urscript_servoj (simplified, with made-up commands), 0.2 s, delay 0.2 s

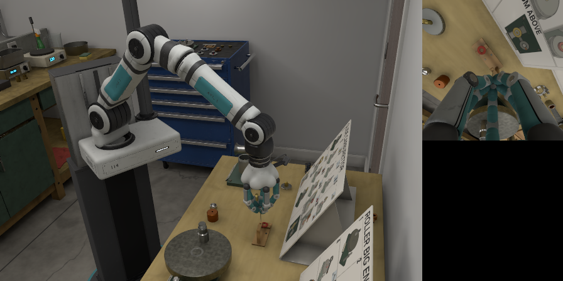R joints -21 35 88 0 56 76, 616 218 124, 0 0 -100, 58 -82 0, 11, tips 0 -11 146, 12 -4 146, 8 11 147, -8 12 147, -12 -4 146. Torso joints 675. Base. Camera 1330 -375 831, -75 47 -46, 56 83 -7
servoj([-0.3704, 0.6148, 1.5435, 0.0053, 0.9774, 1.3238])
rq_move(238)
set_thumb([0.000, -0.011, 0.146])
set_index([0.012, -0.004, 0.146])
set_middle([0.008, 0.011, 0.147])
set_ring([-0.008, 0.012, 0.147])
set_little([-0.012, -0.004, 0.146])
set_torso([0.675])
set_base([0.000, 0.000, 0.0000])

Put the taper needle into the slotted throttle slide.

servoj([-0.4562, 0.4724, 1.6332, 0.0044, 1.0331, 1.4103])
rq_move(255)
set_thumb([0.000, -0.007, 0.144])
set_index([0.006, -0.002, 0.143])
set_middle([0.002, 0.006, 0.143])
set_ring([-0.003, 0.006, 0.143])
set_little([-0.005, -0.002, 0.143])
set_base([0.000, 0.000, -0.0001])
